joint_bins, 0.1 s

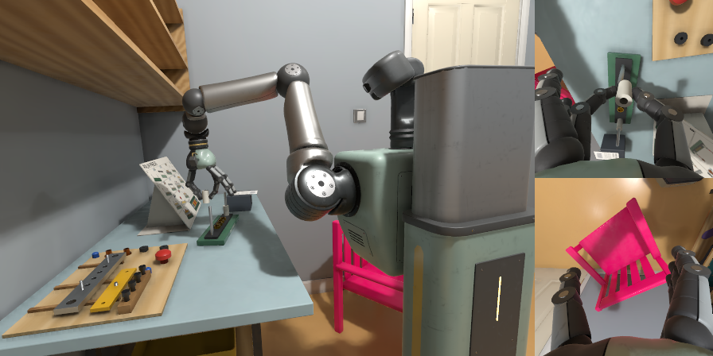R joints -18 141 18 97 -74 46 30, 485 -430 134, 0 0 -100, 0 100 0, 126, tips 0 -75 145, 23 74 147, 0 74 147, -23 74 147. L joints 147 -11 105 109 71 54 62, 379 466 164, -2 -5 -100, 34 94 -5, 16, tips 0 19 145, 23 -88 140, 0 -15 147, -23 -87 140. Torso joints 446. Base. Camera -491 492 338, 95 -26 -15, -27 -96 -6

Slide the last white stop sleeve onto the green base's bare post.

128 128 128 128 128 128 128 255 128 128 128 128 128 128 128 128 128 128 128 128 128 127 130 127 129 129 132 3 128 128 128 128 128 128 128 128 128 128 128 128 128 128 128 128
